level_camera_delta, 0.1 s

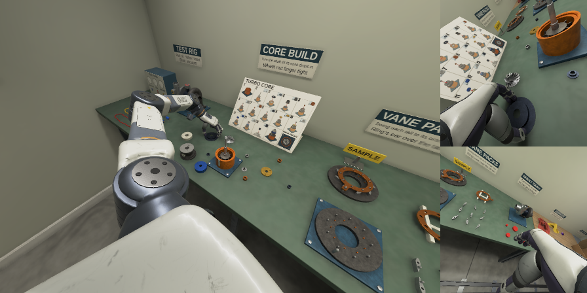R 530 250 -361, 0 100 0, 84 0 54, 96, tips 15 -12 123, 21 106 124, 4 106 125, -13 107 122, -28 104 102. L -49 551 689, 1 100 0, -99 1 11, 63, tips 16 -7 125, 23 -83 126, 6 -86 125, -9 -41 57, -21 -41 52. Base. Head 57 43. Camera 1425, 0 69 73, 100 0 0

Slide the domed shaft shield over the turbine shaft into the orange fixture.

R500500501 L501478499500500499485t501482499i499504500m500507499r499499499l500499499 B500500500 E499500
